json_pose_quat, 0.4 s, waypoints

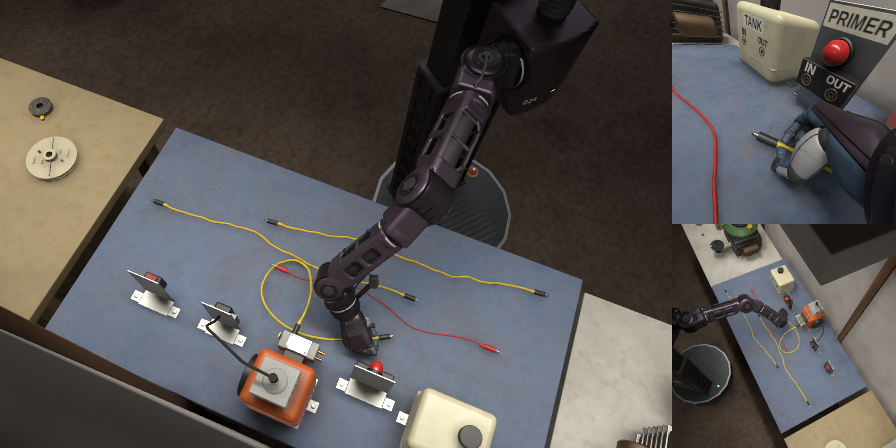R 403 -567 -2, 17 43 -89, 93 -37 0, 0, tips 15 30 90, 15 47 92, 6 37 62, -8 34 55, -18 33 50. Base. Camera 586 -791 1197, -36 21 -91, 46 89 2
{"arm": {"position": [0.403, -0.567, -0.002], "rotation": [0.134, -0.802, -0.547, -0.198], "gripper": 0.000, "thumb": [0.015, 0.030, 0.090], "index": [0.015, 0.047, 0.092], "middle": [0.006, 0.037, 0.062], "ring": [-0.008, 0.034, 0.055], "little": [-0.018, 0.033, 0.050]}, "base": [0.000, 0.000, 0.000]}

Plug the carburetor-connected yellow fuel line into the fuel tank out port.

{"arm": {"thumb": [0.015, 0.033, 0.089], "index": [0.016, 0.042, 0.090], "middle": [0.005, 0.036, 0.057], "ring": [-0.008, 0.034, 0.052], "little": [-0.017, 0.033, 0.047]}}
